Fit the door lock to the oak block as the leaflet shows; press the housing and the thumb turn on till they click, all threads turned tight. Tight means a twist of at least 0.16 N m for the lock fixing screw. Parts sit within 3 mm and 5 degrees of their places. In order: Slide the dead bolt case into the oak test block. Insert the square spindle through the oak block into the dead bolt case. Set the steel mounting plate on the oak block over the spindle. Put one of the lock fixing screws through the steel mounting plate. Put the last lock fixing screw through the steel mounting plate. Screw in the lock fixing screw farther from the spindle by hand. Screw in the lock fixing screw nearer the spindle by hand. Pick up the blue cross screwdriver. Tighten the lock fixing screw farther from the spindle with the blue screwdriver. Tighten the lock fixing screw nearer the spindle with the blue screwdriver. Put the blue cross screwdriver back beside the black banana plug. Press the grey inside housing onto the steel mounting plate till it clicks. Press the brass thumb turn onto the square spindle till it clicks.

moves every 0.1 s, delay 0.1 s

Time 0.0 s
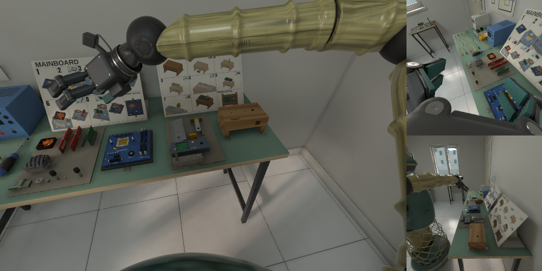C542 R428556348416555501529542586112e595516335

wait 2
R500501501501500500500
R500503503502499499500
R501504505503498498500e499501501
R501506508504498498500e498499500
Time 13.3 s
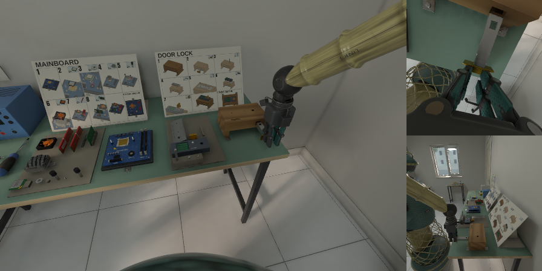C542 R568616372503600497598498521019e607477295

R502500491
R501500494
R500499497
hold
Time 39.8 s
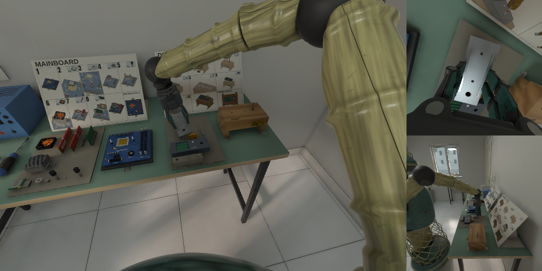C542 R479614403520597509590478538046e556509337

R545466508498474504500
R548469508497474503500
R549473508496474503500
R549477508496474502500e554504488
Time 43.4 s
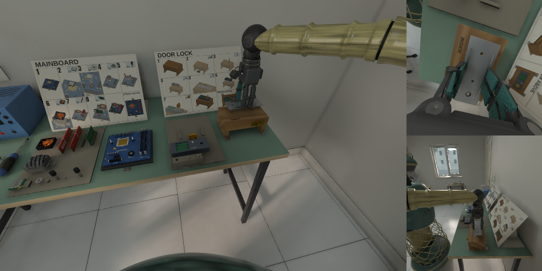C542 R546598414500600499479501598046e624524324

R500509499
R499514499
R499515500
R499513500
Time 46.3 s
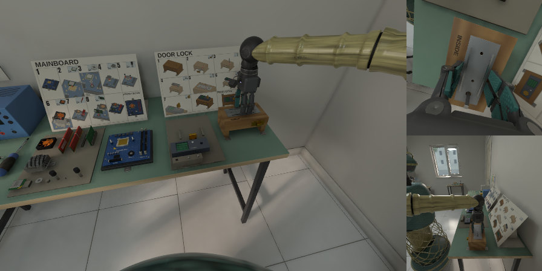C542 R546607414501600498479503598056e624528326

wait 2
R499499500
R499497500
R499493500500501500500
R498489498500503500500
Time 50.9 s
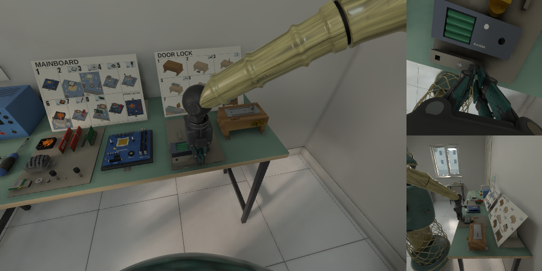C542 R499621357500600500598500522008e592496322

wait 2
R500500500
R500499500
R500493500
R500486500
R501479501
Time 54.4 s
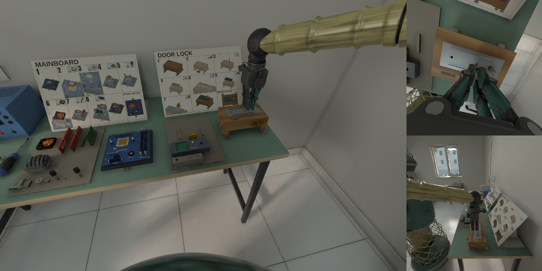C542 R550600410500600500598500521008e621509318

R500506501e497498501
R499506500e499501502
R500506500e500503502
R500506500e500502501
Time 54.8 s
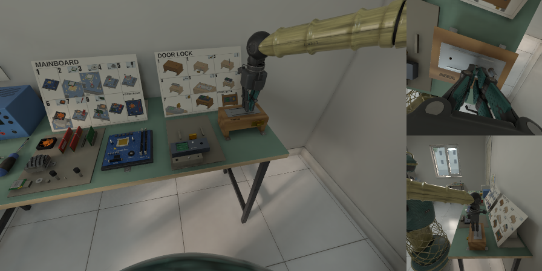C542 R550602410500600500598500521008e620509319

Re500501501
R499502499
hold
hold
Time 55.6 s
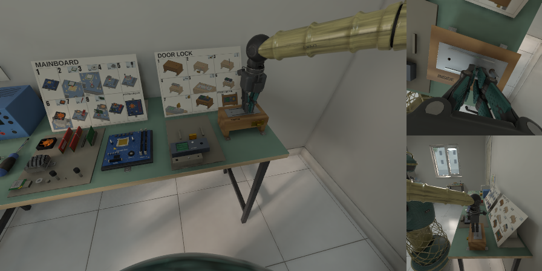C542 R550604410500600500598500521008e620510319

R500501500
R500502500
R499504500
R499505500
R500505500
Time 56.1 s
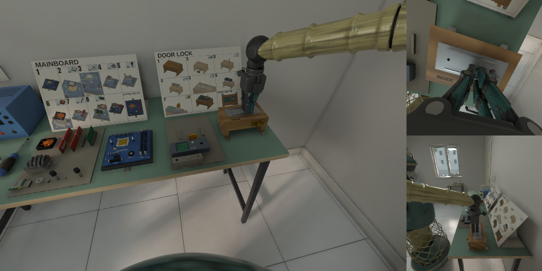C542 R550605410500600500598500521008e620510319

hold
hold
R499500500500501499510
R499500500500500499508
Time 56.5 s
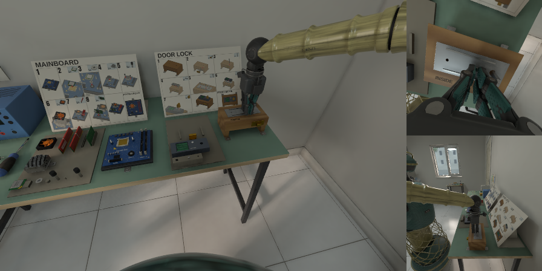C542 R550606410500600500598500521008e620511320

R499500500500500500500
hold
hold
hold
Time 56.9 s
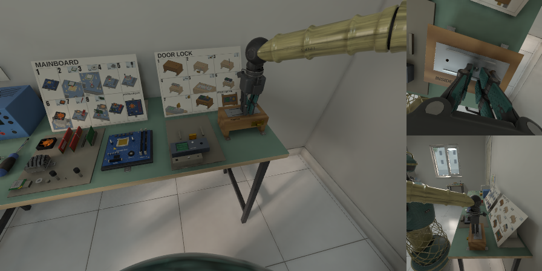C542 R550606410500600500598500520016e619511320

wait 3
R500498499
R498495498
R495492495
R487490488
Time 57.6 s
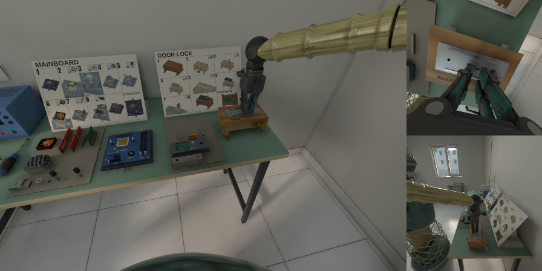C542 R550605410500600500598500521016e619510320

R479489481
R471492473
R465497467500499500503
R461501464
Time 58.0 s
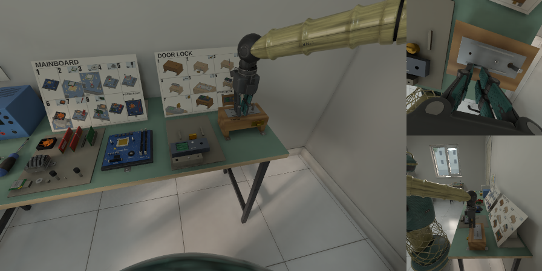C542 R540602400500600500598500521016e617506318

R460502463
R460505463
R461506463
R460508463
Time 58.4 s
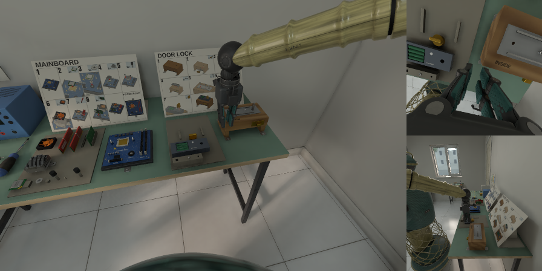C542 R523603385500600500598499521019e611500317

R460508463
R460509463
R461511463
R463513465
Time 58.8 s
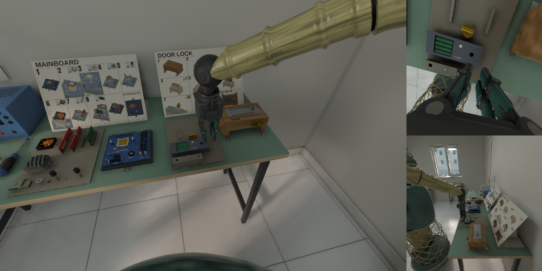C542 R505607369500600500598500521019e601495318

R465514468
R473513475
R482510483
R491506491
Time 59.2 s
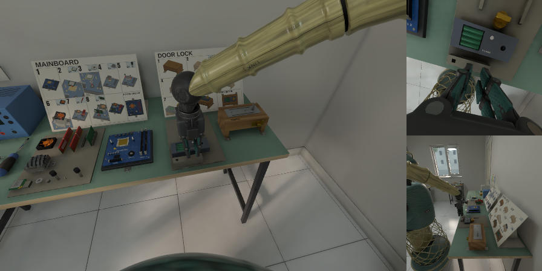C542 R492613356500600500598499521019e589492321

R496503497
R499501499500499500500
hold
hold
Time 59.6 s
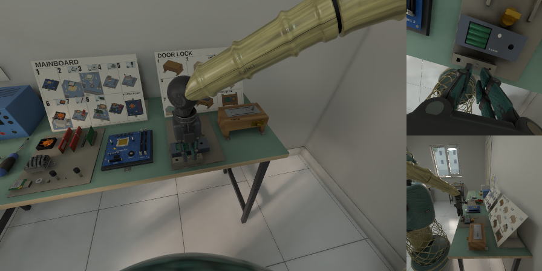C542 R490614355500600500597500522019e586492321

hold
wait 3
R500502500
R500505500
R500510500
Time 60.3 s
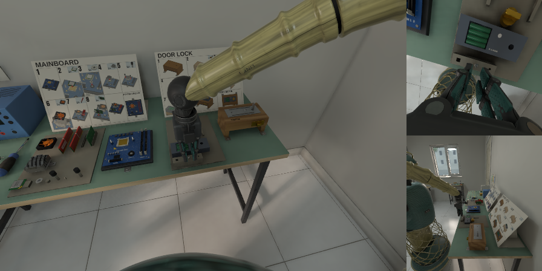C542 R490615355500600500597500522019e586492322

R500514500500501500500
R500515500
R500512500
R500507499
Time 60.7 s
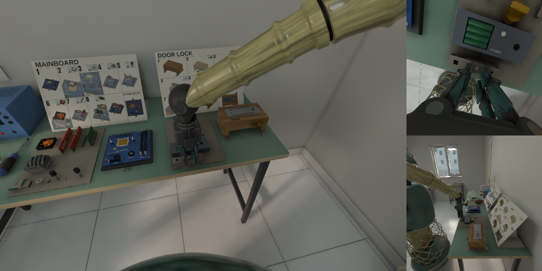C542 R491620355500600500598500521019e584494324

R499503499
hold
R500501500
R500501500499500500491
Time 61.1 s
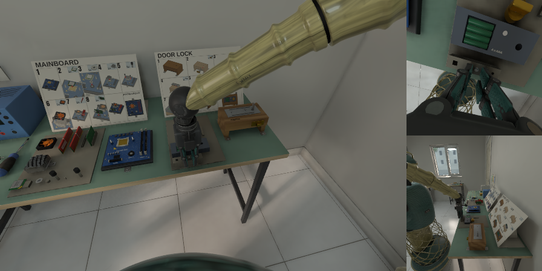C542 R490621355500600500598500521019e584495324

R500501500499500500481
hold
hold
hold
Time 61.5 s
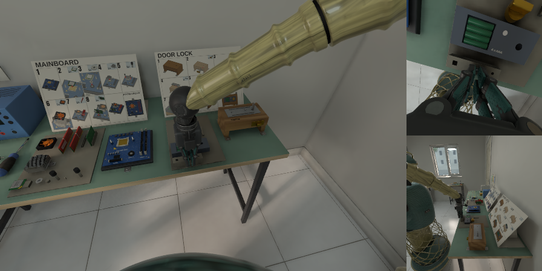C542 R491621355500600500598500521008e584495324

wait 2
R499499500
R499494500
R500489500
R502482501
R504476504
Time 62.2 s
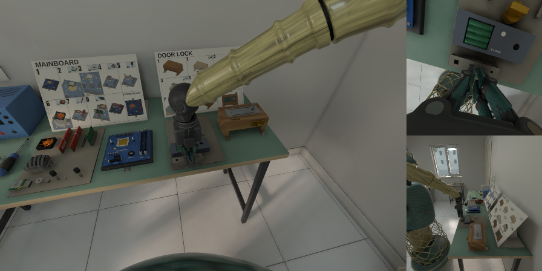C542 R491618355500600500598500522008e585494324

R509474512
R516476520
R524479529
R530482535
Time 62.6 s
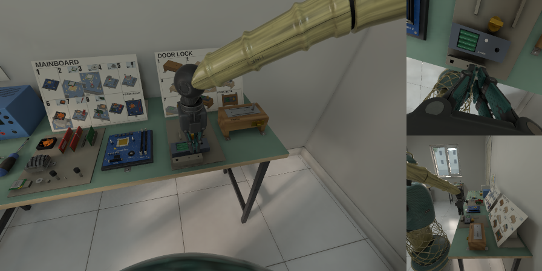C542 R496608361500600500598500521008e591492320

R533485539
R534488541
R535489542
R535491542
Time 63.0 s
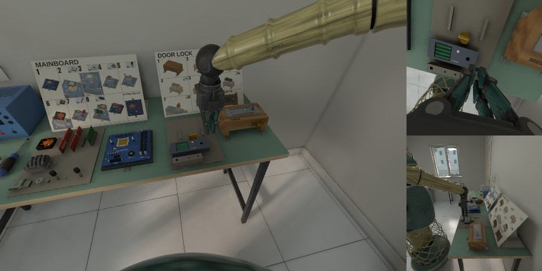C542 R510601378500600499598500521008e602496319

R535493542
R534495541
R532497538
R529500535501501500500
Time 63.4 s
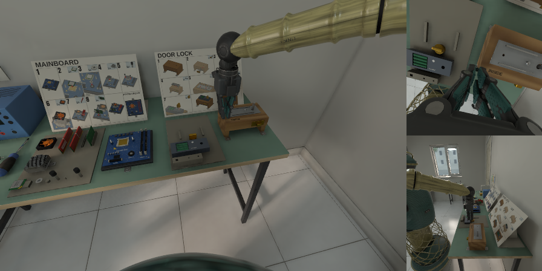C542 R526599396500600499598500521008e609502320

R523502528
R516504519
R508503510
R502501504
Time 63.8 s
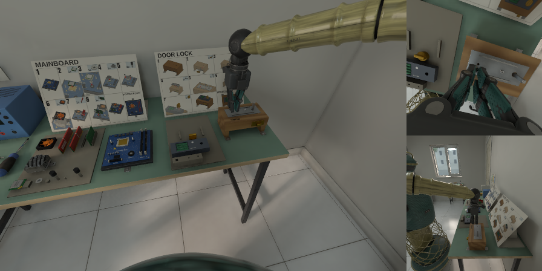C542 R535600406500600499598500521008e612507322

R500500501
hold
hold
hold
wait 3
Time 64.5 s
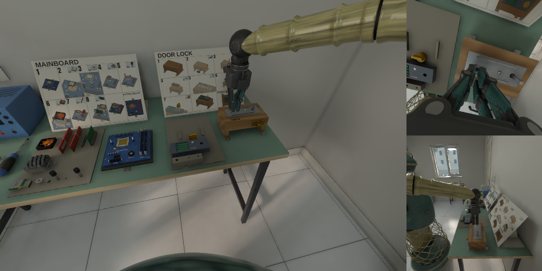C542 R535600407500600500598500521008e612507322

hold
R499502499
R499505499
R499507499
R500508500
R500508500501500499500
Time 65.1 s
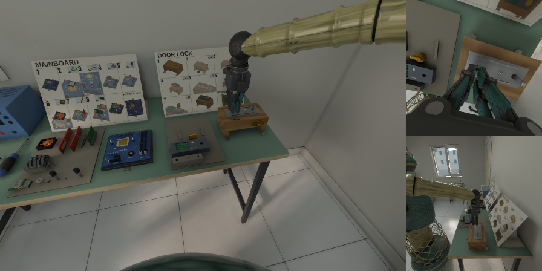C542 R535602407500600500598500520008e612508322

R500505500
R499502500
R500501500
hold
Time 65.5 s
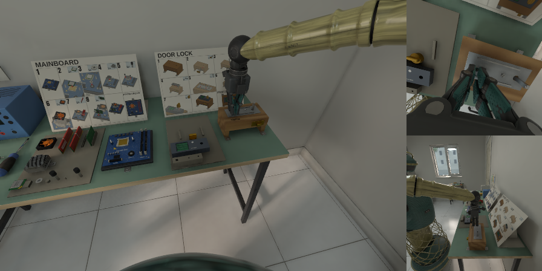C542 R535604407501600501598499520008e612508323

hold
hold
R499500500
R499502500
R500504500
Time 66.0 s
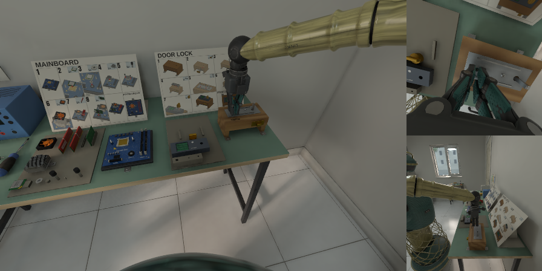C542 R535604407501600501598499520008e612509323

R500505500
R500504500
R499503500
hold
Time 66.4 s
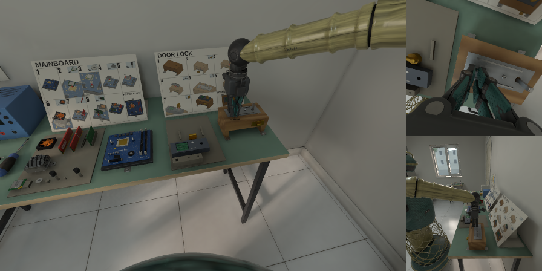C542 R535606407501600501598499520008e612509323

R499500500
hold
hold
R499500500500500500510
R499500500500500500508
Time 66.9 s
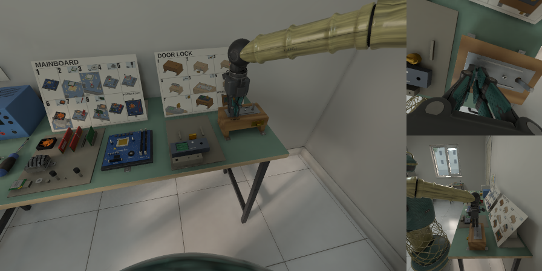C542 R535606407501600500598499520008e612509324

hold
hold
hold
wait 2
R500498500500499500500
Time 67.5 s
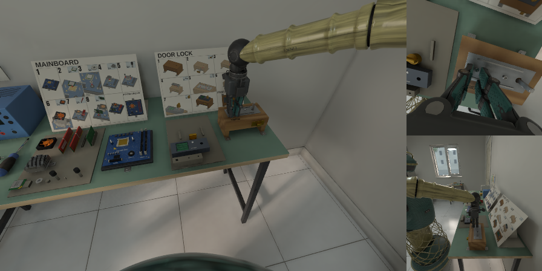C542 R535606407501600500598499520016e612509324

R500495500500497500500
R500491500500492501500e502497497
R500490500501480501500e507502497
R500490500502468501500e513508497
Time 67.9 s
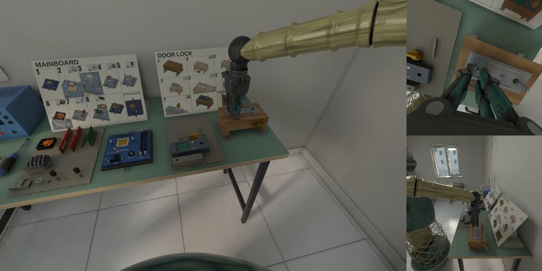C542 R535604407500600501596500530016e612509323

R500493500503458502500e518515499
R500495501503451503500e520519500
R499497500502448504500
R499498501502448504500
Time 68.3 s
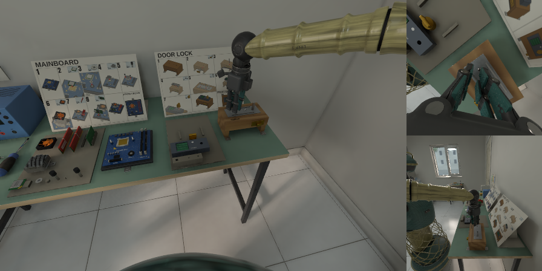C542 R535601407496600503558500582016e619514322

R500498501501449504500
R500498500500450504500
R500499500500450504500
R500500500499450504500
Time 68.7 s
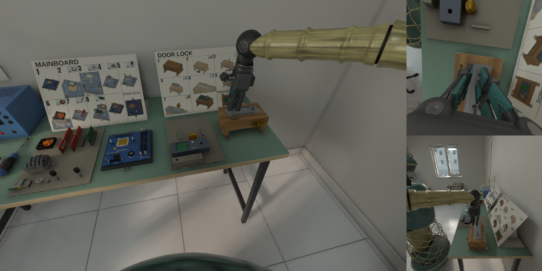C542 R535600407489599498486500599016e625525324

R500501500498450504500
R500501501497449503500
R500501500497449503500
R500501500497449502500
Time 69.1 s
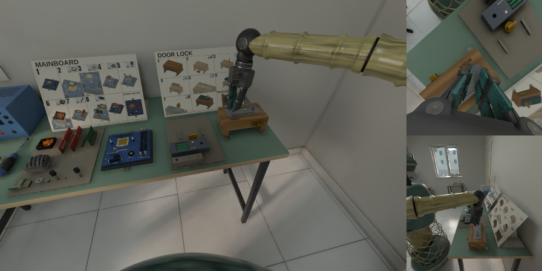C542 R535600407489598486422500562016e625535329

R501502500497449501500
R500503500496448500500
R500504500496450500500
R500503501497459500500
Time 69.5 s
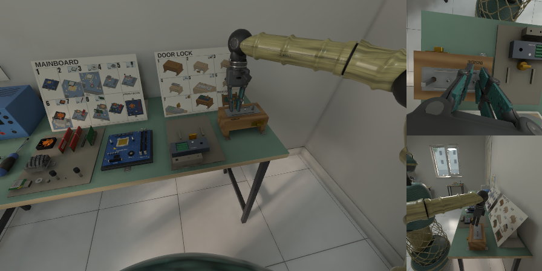C542 R536601407502597477400500491016e619540334

R500502500498469499500
R500502499499482499500
R499501500500492499500
R500500500
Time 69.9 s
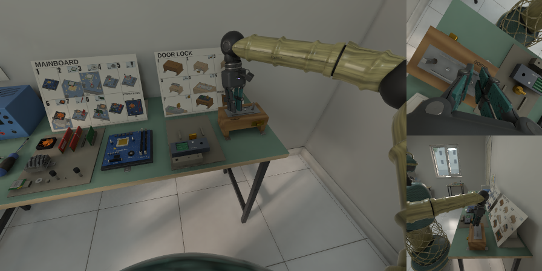C542 R536602407512597477411500454016e615542337

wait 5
R500500500
hold
hold
hold
R500501500500500500497
R500503500
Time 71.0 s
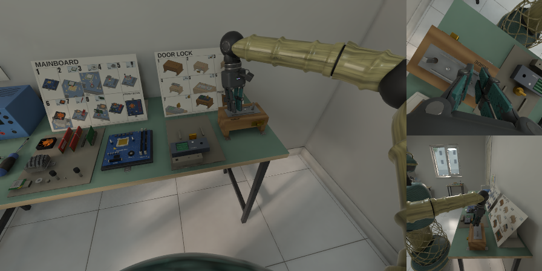C542 R536602408512597477412500453016e615542337

R500506499500500500497
R500508499
R500506500
R500504500
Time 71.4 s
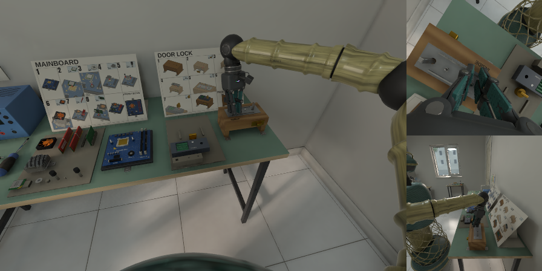C542 R536605407512597477412500453013e615543337

hold
R500500500
R500499500500500500487
hold
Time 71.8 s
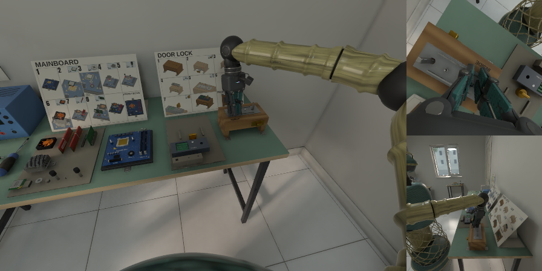C542 R536606407512597477412500453013e615543337

hold
hold
hold
hold
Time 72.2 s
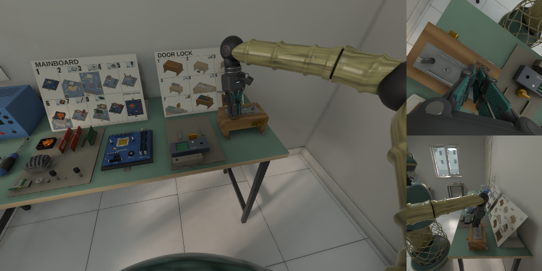C542 R536606407512597477412500453008e615543337

R497500499500524500500e498483496
R494500499500547500500
R492500499500556500500
R493500501500556500500e512491491
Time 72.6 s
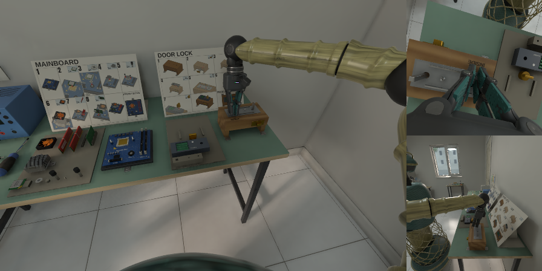C542 R535606407501597474400500494008e616539336

R493500502500556500500
R494500504500556499500
R495500505499555499500
R496500506499553500500
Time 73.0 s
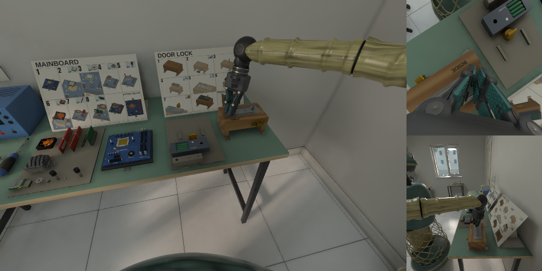C542 R532606408482597482428500569008e621535331

R497500506500552500500
R498500506500552499500
R499500506500550499500e500471486
R500500504500534500500e497477491
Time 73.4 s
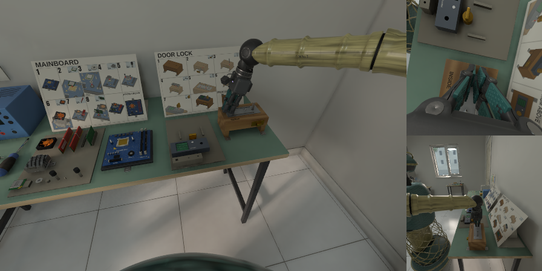C542 R530606411474597500496499600008e625528326

R500500502499514500500
hold
hold
hold
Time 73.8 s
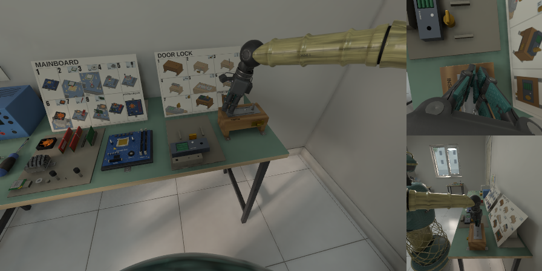C542 R531606412474597504518500598008e624522323

R501500502500519500500
R501499504500538499500
R501499504500546499500
R502500504500547499500
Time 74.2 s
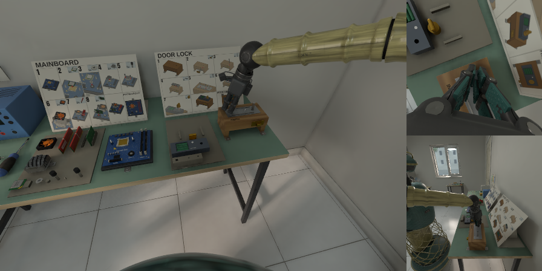C542 R531606413477596514551500586008e622517322

R503500503499547499500e465458491
R504500502499547499500
R504500501499548499500
R505500500499549499500
